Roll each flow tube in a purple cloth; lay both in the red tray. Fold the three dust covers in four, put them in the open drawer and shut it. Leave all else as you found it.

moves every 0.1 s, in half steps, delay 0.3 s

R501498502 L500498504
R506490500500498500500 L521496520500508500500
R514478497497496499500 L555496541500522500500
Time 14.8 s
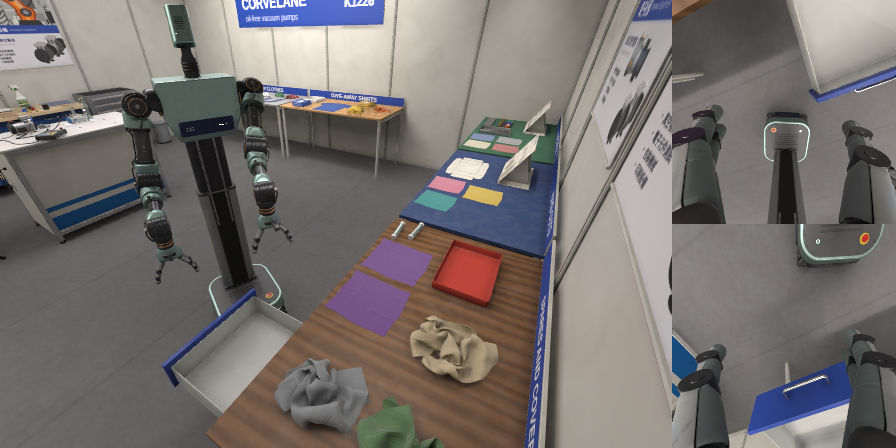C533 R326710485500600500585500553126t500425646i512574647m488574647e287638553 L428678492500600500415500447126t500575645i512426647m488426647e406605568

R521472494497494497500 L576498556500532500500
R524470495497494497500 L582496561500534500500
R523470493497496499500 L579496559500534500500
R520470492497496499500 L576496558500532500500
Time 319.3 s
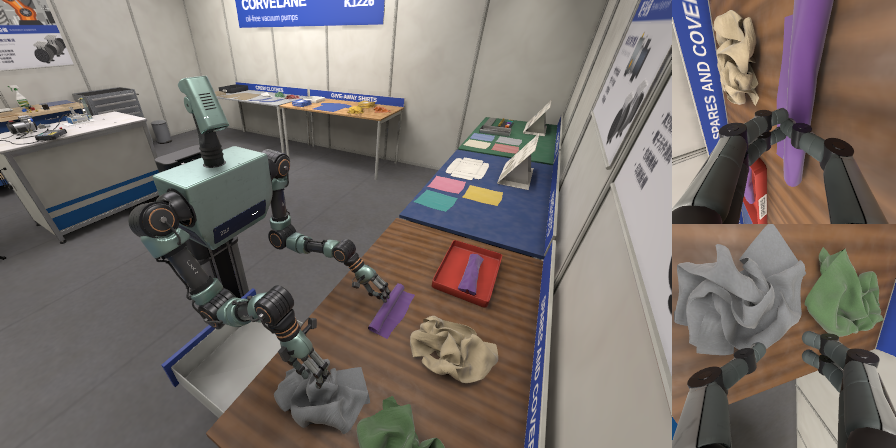C533 R476688360534592478577460450040t500471646i512528647m488528646e402678410 L537713451564564458446577535000t500505644i512497646m488496646e434687519

L516502492
L519502488
L517502489
L509506495
L502508499
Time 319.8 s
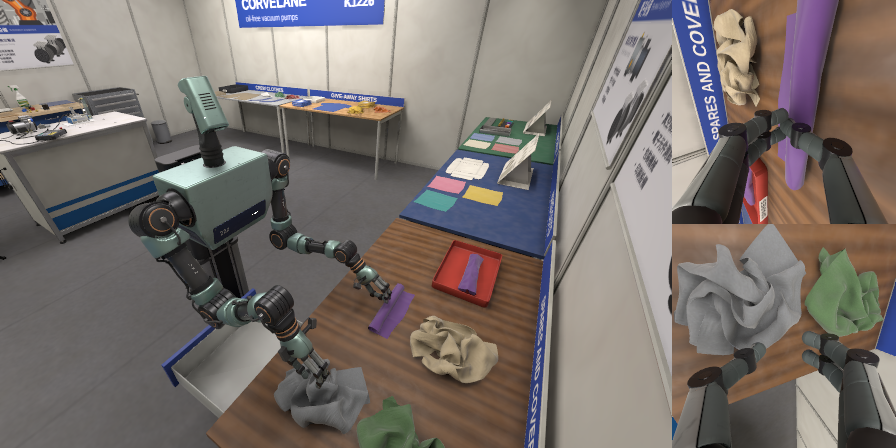C533 R476688360534591478577460450040t500471646i512528647m488528646e402678410 L539714450564564458446577535000t500504645i512496646m488496646e435687518

L498510501
L498508501
Lt500497499i500504499m500503499
Lt500493496i500508497m500507497
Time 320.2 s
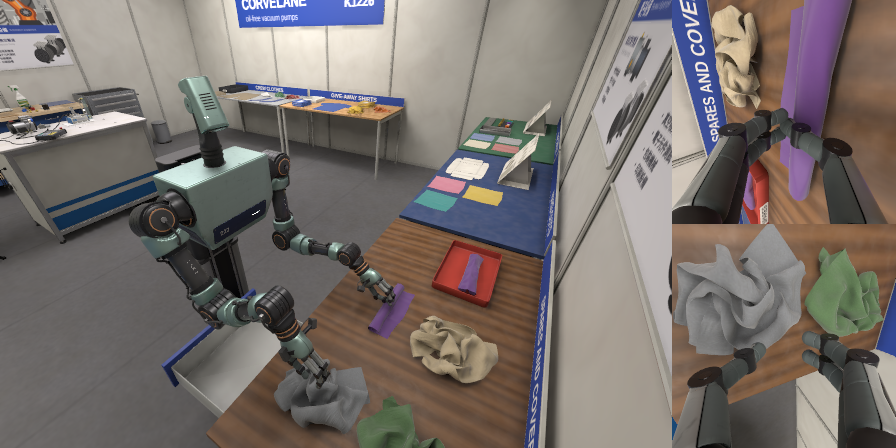C533 R476688360534592478577460450040t500471646i512528647m488528646e401678410 L542715449564564458446577535000t500504645i512496646m488496646e438686516

Lt500490495i500511496m500510496
Lt500490495i500510495
hold
hold
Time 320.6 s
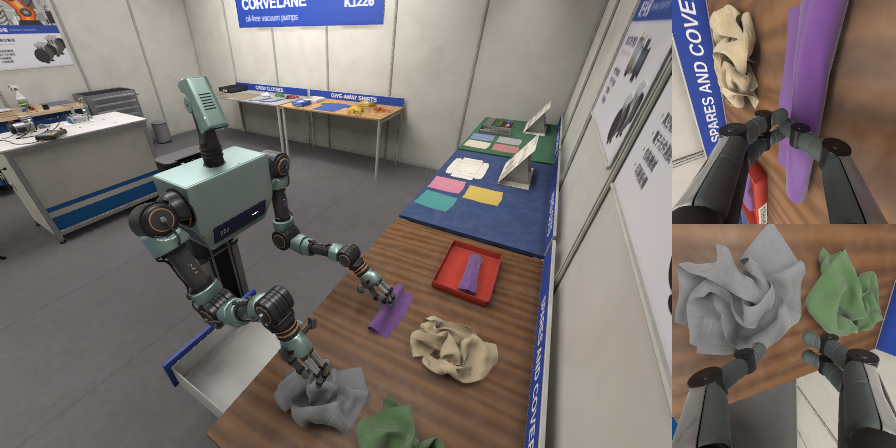C533 R476688360534592478577460450040t500471646i512528647m488528646e401678410 L542716448564564458446577535000t500503644i512497646m488496646e438686516

L498500501i500509496
hold
L500500500
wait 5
L505500496
L510500494
L513500490
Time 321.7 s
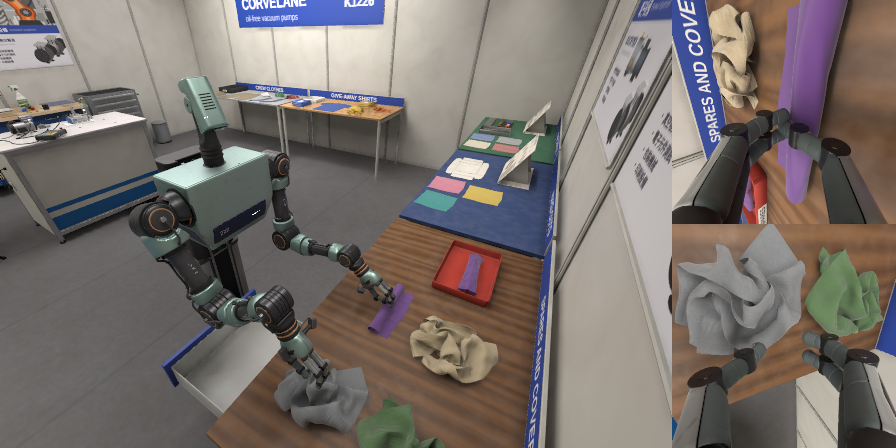C533 R476688360534592478577460450040t500471646i512528647m488528646e402678410 L542717448564564458446577535000t500502644i512498646m488497646e438686516

L515498490
L513500490
L514500492
L514498492
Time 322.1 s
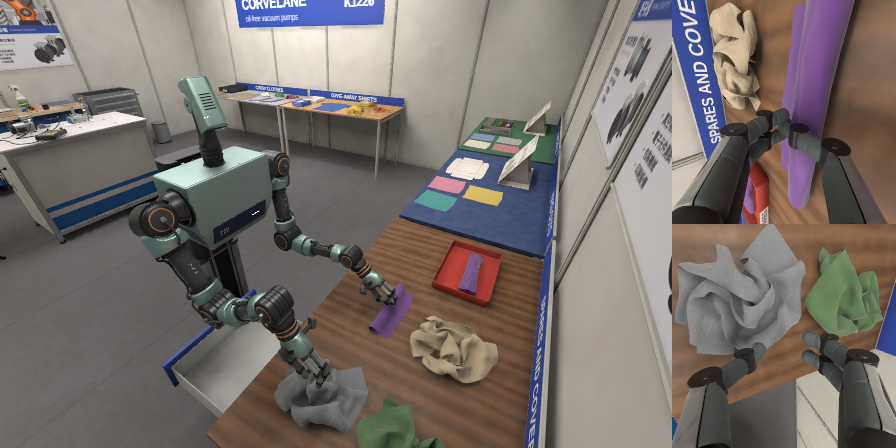C533 R476688360534592478577460450040t500471646i512528647m488528646e402678410 L544717447564564458446577535000t500502644i512498646m488497646e440686515

L513498490
L515498490
L515500490
L514500492
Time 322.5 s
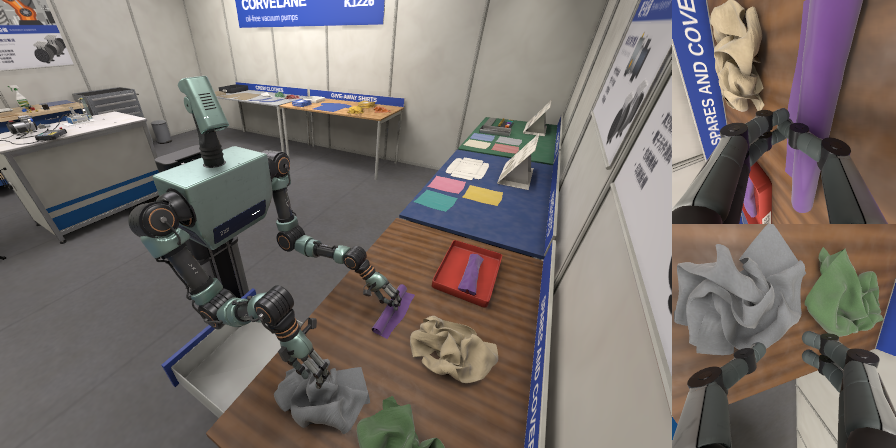C533 R476688360534592478577460450040t500471646i512528647m488528646e402678410 L548717445564564458446576535000t500502644i512498646m488497646e443685513

L514498492
L513498490
L513500490
L513500490
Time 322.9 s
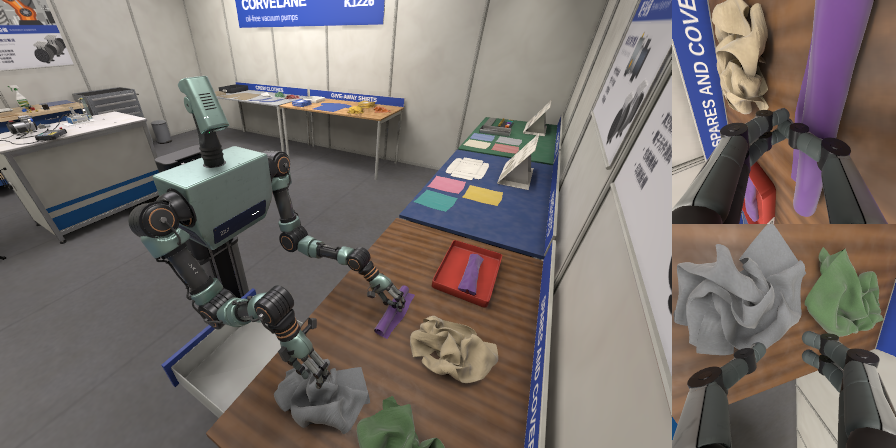C533 R476688360534592478577460450040t500471646i512528647m488528646e401678410 L551717443564564458446576535000t500502644i512498646m488497646e447685511

L514502492
L514502492
L513502490
L513502490
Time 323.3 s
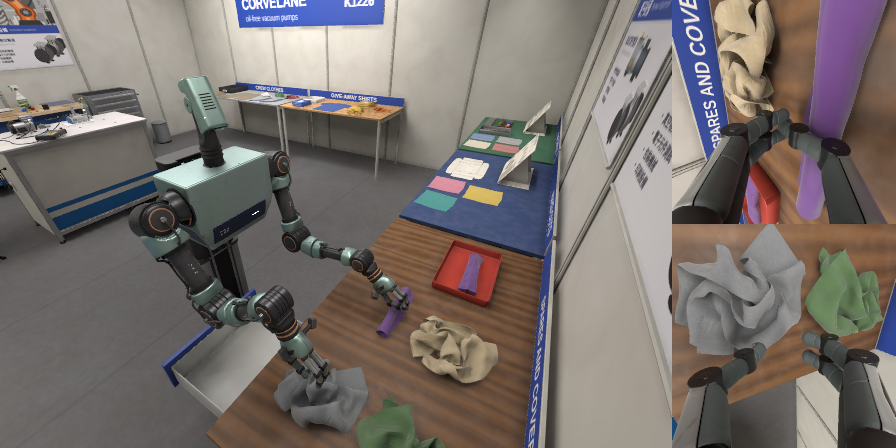C533 R476688360534592478577460450040t500471646i512528647m488528646e401678410 L554716440564564458446576535000t500502644i512498646m488497646e450684509

L513502490
L513502490
L513502490
L514502492
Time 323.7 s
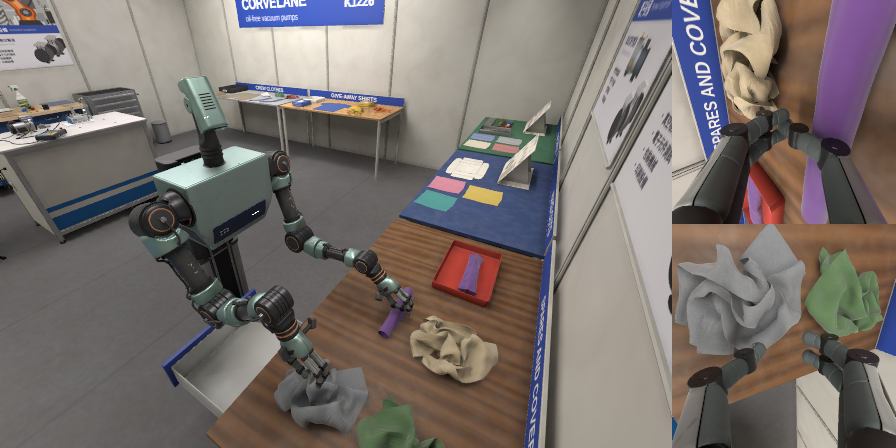C533 R476688360534592478577460450040t500471646i512528647m488528646e401678410 L557716438564565458446576535000t500502644i512498646m488497646e453682507

L514502492
L513502490
L513502490
L513502490
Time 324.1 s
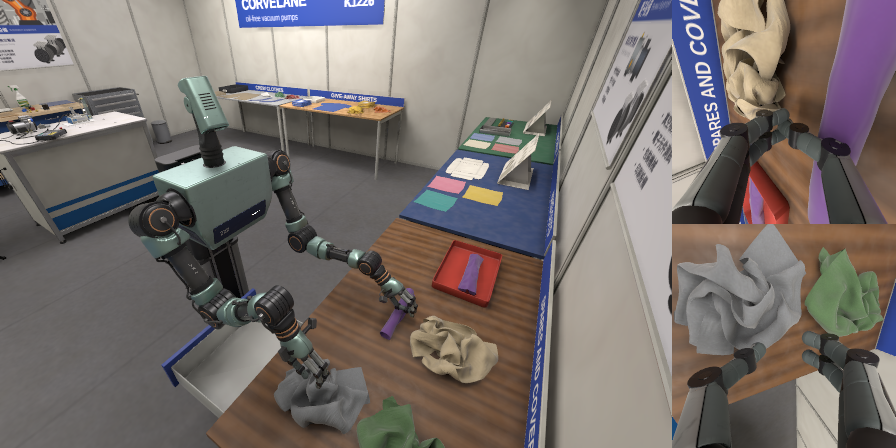C533 R476688360534591478577460450040t500471646i512528647m488528646e401678410 L561716436564565458446576535000t500502644i512498646m488497646e457681505

L512502491
L507502495
hold
hold
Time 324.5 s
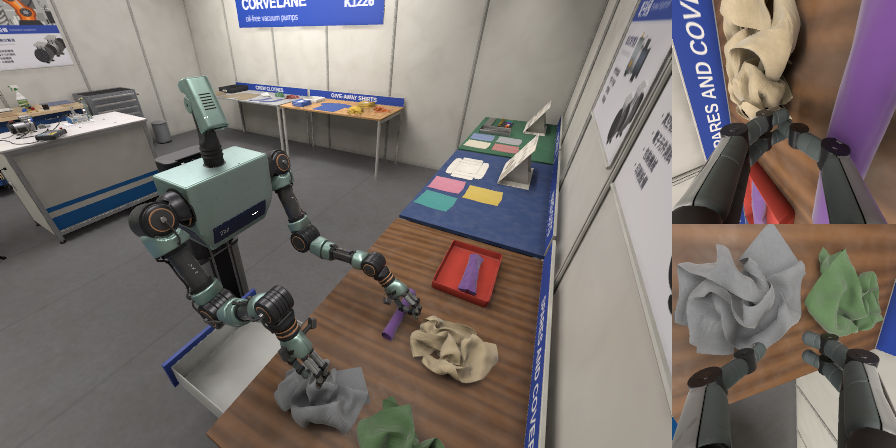C533 R476688360534592478577460450040t500471646i512528647m488528646e401678410 L564716434564565458446576535000t500502644i512498646m488497646e460679503

hold
hold
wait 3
L498496501
L498492501
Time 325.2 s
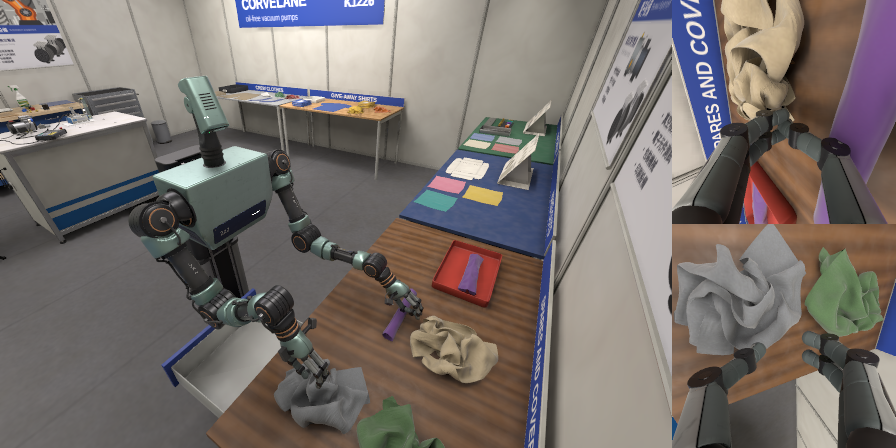C533 R476688360534592478577460450040t500471646i512528647m488528646e401678410 L565716434564565458446576535000t500502644i512498646m488497646e461679503

L498488501
L498486501
L498486501
L496486501
L486490508
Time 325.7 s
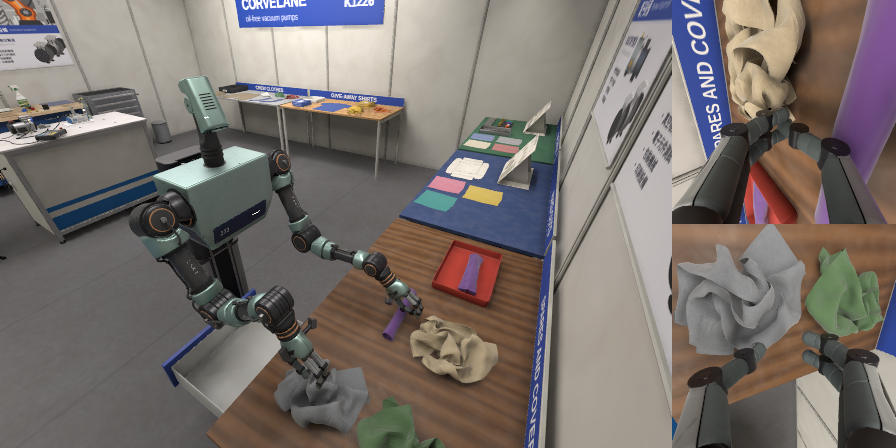C533 R476688360534592478577460450040t500471646i512528647m488528646e401678410 L565715434564565458446576535000t500502644i512498646m488497646e461679503

L474494516t500499500i500502499m500502499
L469496521t500502501i500499500m500499500
L469496521t500502500i500499500
L469496521t500501500
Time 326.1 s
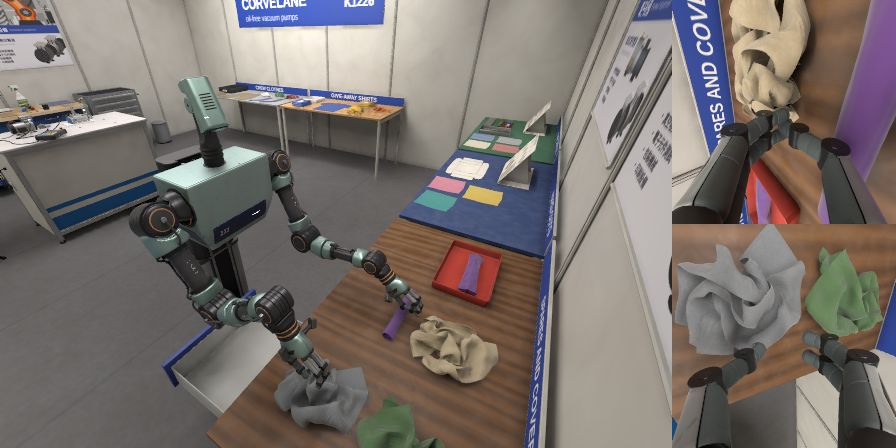C533 R476688360534592478577460450040t500471646i512528647m488528646e401678410 L564713434564564458446577535000t500502644i512498646m488497646e460679503

L472496517m500501500
L483498511t500499499i500501499
hold
Lm500501499
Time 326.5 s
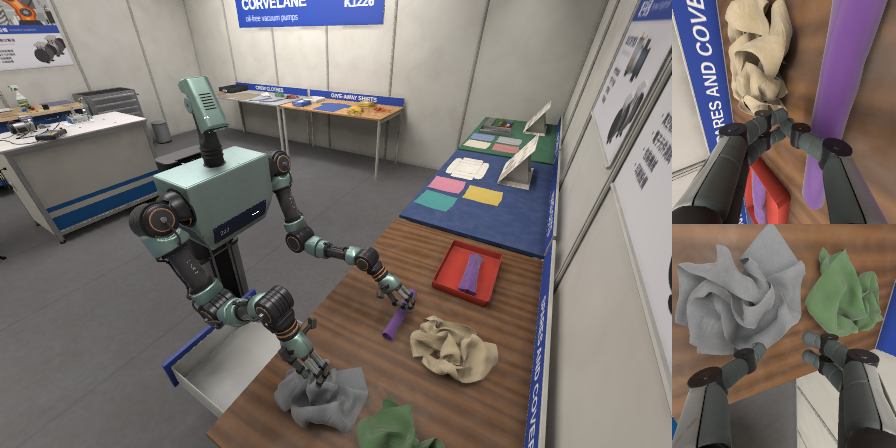C533 R476688360534592478577460450040t500471646i512528647m488528646e401678410 L557713439564564458446577535000t500504644i512496647m488496646e453682507

Lt500499500m500502499
L498496501501500502500m500501499
L496496501506500510500t500507501i500494501m500494501
L496496501511500517500t500520502i500483501m500481501
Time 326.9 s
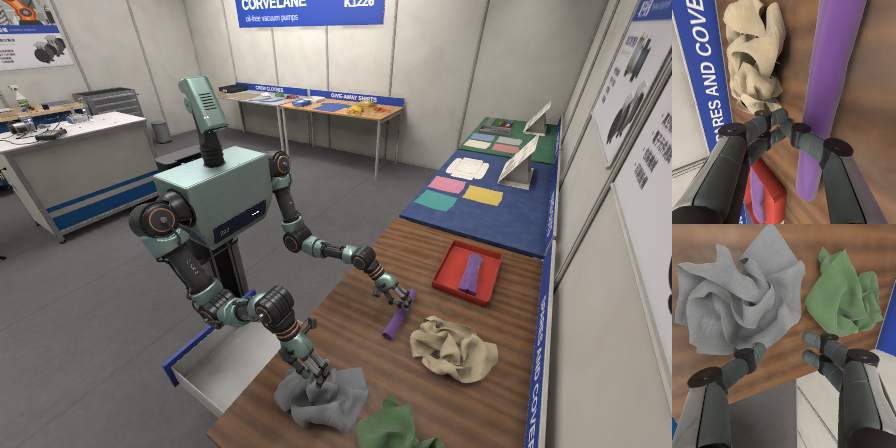C533 R476688360534592478577460450040t500471646i512528647m488528646e401678410 L555713440564564458446577535000t500504644i512496646m488496646e451683508

L498496501514500520500t500524502i500479501m500476501
L498496501515500522500t500523500i500478500m500478500
L496496501515500522500i500484499m500486499
L495500504516500524500t500511500
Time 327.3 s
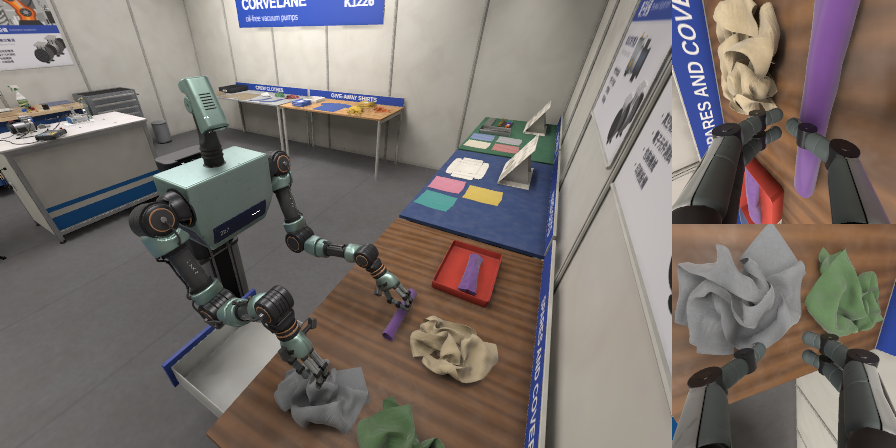C533 R476688360534592478577460450040t500471646i512528647m488528646e401678410 L555713440558572462440569539012t500516646i512487647m488486647e454682507

L497500503516500524500t500509501i500496500
L498500501516500524500t500508500m500499500
L498500501515500522500t500507500
L496500501515500522500
